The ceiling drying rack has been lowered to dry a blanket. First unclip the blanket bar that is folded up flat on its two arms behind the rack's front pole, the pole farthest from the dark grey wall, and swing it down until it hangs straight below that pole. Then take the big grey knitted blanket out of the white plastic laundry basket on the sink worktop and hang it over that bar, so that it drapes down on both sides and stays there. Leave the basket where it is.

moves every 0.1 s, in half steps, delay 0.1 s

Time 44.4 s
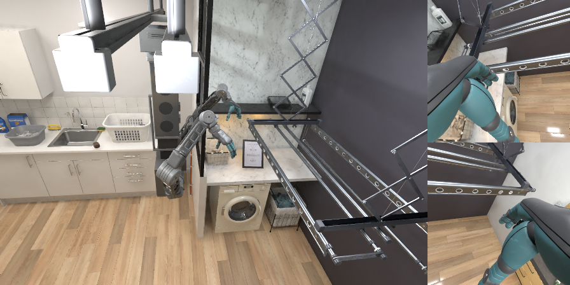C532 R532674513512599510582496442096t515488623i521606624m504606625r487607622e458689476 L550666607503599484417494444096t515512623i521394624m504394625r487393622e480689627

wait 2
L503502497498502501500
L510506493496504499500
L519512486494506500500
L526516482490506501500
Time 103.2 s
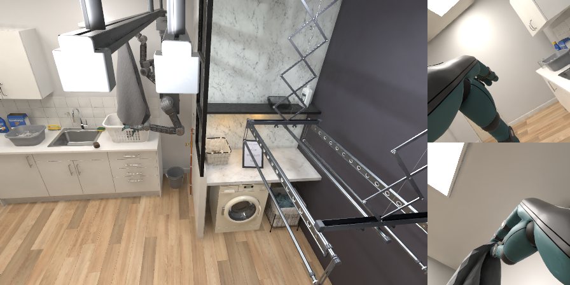C532 R278559893401494486506400501000t515538624i522553626m505540619r488543618e317675919 L293806780434574491574567510096t515512623i521394624m504394625r487393622e431798794

hold
hold
hold
hold
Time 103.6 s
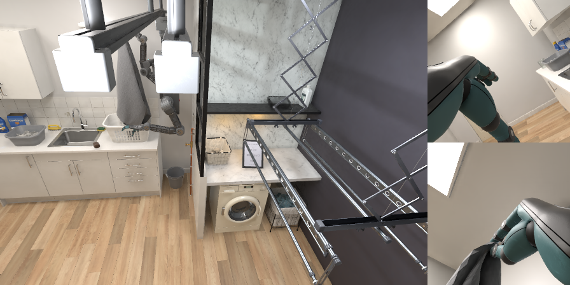C532 R278559893401494486506400501000t515538624i522553626m505540619r488543618e317675919 L293806780434574491574567510096t515512623i521394624m504394625r487393622e431798794

hold
hold
hold
hold
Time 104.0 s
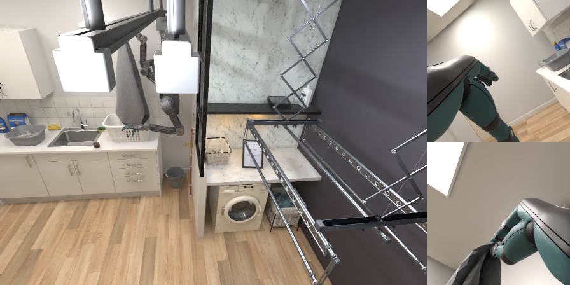C532 R278559893401494486506400501000t515538624i522553626m505540619r488543618e317675919 L293806780434574491574567510096t515512623i521394624m504394625r487393622e431798794

hold
hold
hold
hold
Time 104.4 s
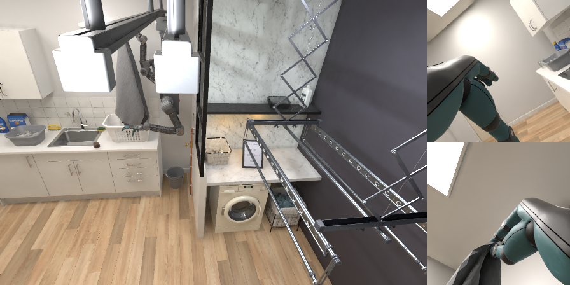C532 R278559893401494486506400501000t515538624i522553626m505540619r488543618e317675919 L293806780434574491574567510096t515512623i521394624m504394625r487393622e431798794

hold
hold
hold
hold
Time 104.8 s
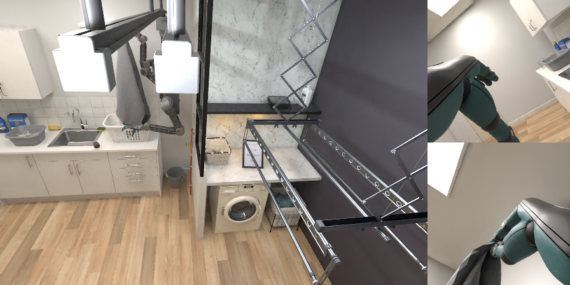C532 R278559893401494486506400501000t515538624i522553626m505540619r488543618e317675919 L293806780434574491574567510096t515512623i521394624m504394625r487393622e431798794

hold
hold
hold
hold
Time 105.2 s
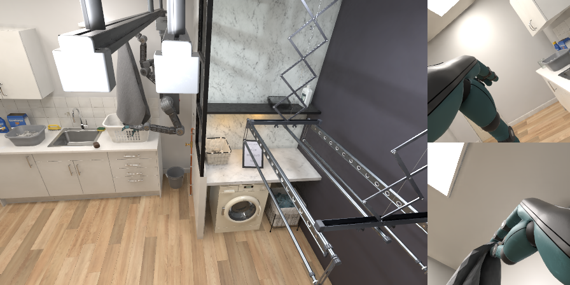C532 R278559893401494486506400501000t515538624i522553626m505540619r488543618e317675919 L293806780434574491574567510096t515512623i521394624m504394625r487393622e431798794

hold
hold
B500502500
B500505500
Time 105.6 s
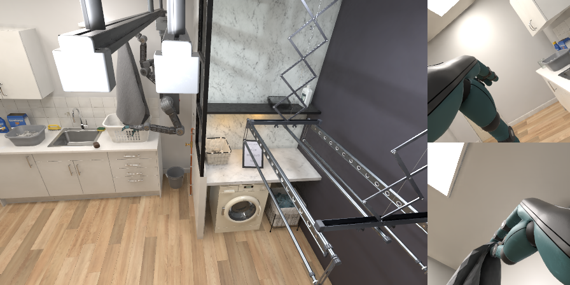C532 R278559893401494486506400501000t515538624i522553626m505540619r488543618e317675919 L293806780434574491574567510096t515512623i521394624m504394625r487393622e431798794

B500510500
B500516500
B500522500
B500527500
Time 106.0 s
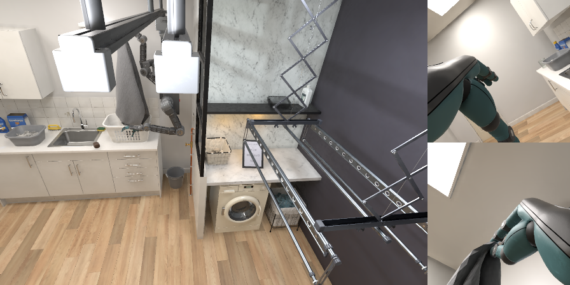C532 R278559890401494486506400501000t515538624i522553626m505540619r488543618e318675915 L293806776434574491574567510096t515512623i521394624m504394625r487393622e432798791

B500532500
R500494500499500504500 B500537500
B500542500
B500546500
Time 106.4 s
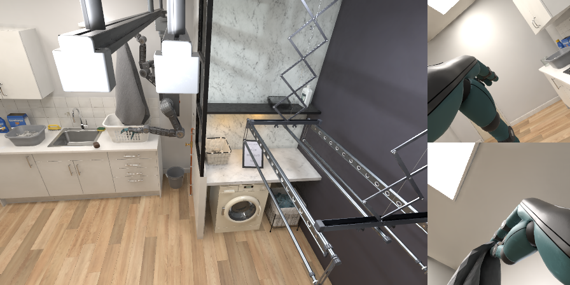C532 R280559879401494486506400501000t515538624i522553626m505540619r488543618e319675903 L295806766434574491574567510096t515512623i521394624m504394625r487393622e434798778

B500550500
B500554500
B500559499
B500562499
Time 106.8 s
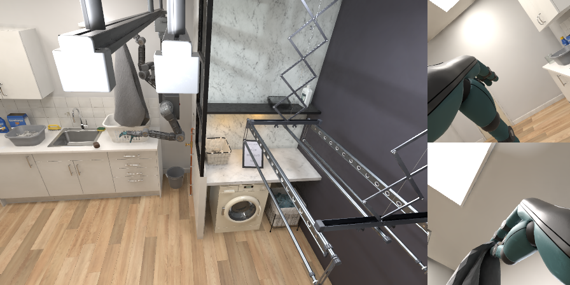C532 R283559857401493486507400501000t515538624i522553626m505540619r488543618e322675883 L298806744434574491574567510096t515512623i521394624m504394625r487393622e437798758

B500565500
B500568500
B500571500
B500574500
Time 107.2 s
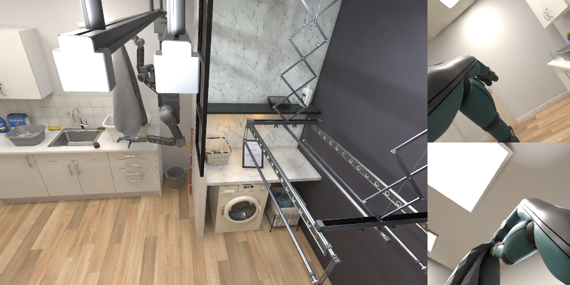C532 R286559835401493486507400501000t515538624i522553626m505540619r488543618e326675857 L301806721434574491574567510096t515512623i521394624m504394625r487393622e440798732

B500576500
B500577500
B500578500
B500579500
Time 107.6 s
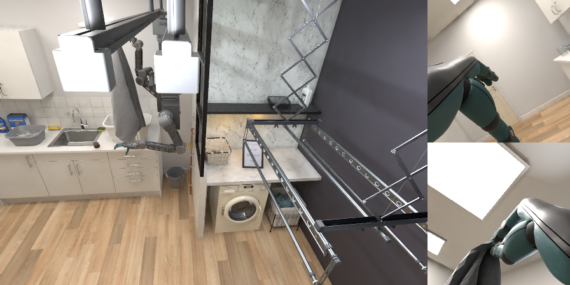C532 R291559801401493486507400501000t515538624i522553626m505540619r488543618e330675826 L306806687434574491574567510096t515512623i521394624m504394625r487393622e444798702

B500579499
B500579499
B500579500
B500579500
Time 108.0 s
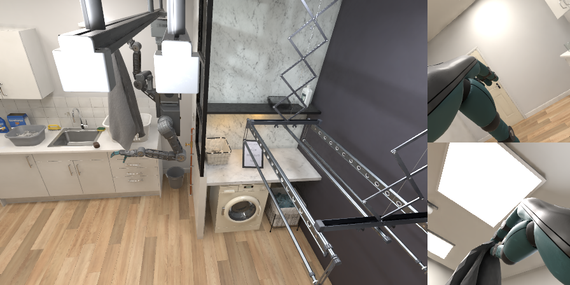C532 R295559769401493487507400501000t515538624i522553626m505540619r488543618e335675794 L310806655434574491574567510096t515512623i521394624m504394625r487393622e449798670

B500578500
B500577500
B500575500
B500573499
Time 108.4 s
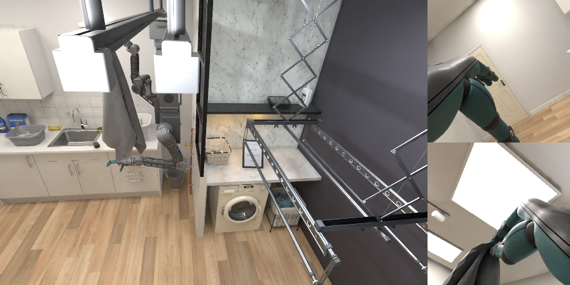C532 R300559737401493487507400501000t515538624i522553626m505540619r488543618e339675763 L314806624434574491574567510096t515512623i521394624m504394625r487393622e453798638

B500570499
B500567500
R501494502 B500564500
B500561500
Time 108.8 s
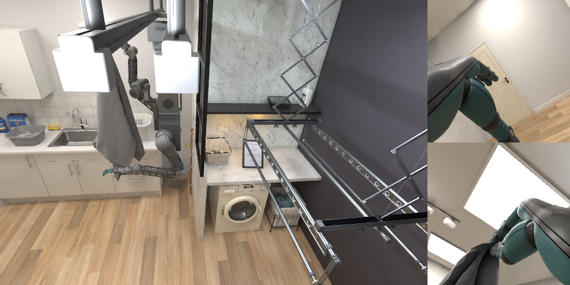C532 R304559708401493487507400501000t515538624i522553626m505540619r488543618e343675734 L318806595434574491574567510096t515512623i521394624m504394625r487393622e457798609

B500557500
B500553500
B500549500
B500544500
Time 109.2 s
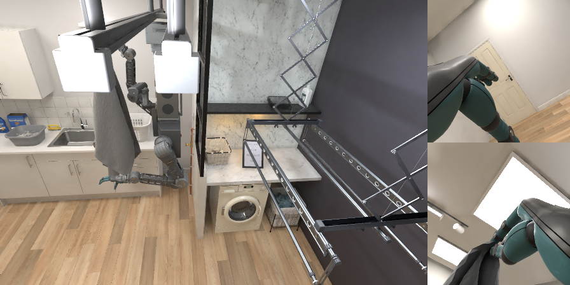C532 R307559685401493487507400501000t515538624i522553626m505540619r488543618e346675710 L322806571434574491574567510096t515512623i521394624m504394625r487393622e460798586

B499540500
B499535500
B500530500
B501524500
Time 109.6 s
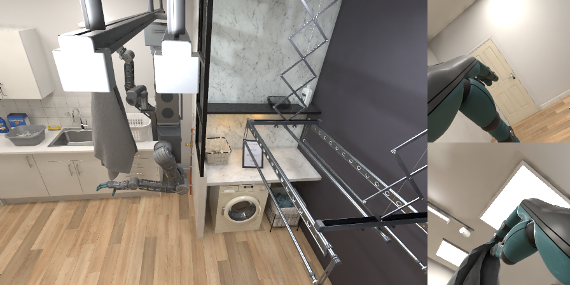C532 R310559669401493487507400501000t515538624i522553626m505540619r488543618e349675694 L324806555434575491574567510096t515512623i521394624m504394625r487393622e463798569

B500519500
B500514500
B500509500
B500504499
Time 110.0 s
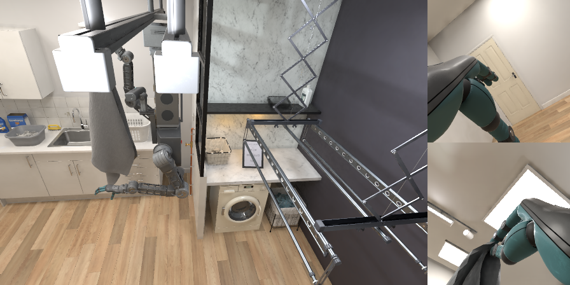C532 R311559660401493487507400501000t515538624i522553626m505540619r488543618e350675686 L325806546434575491574567510096t515512623i521394624m504394625r487393622e464798560

B500504496
B500509490
B500517483
B499524475
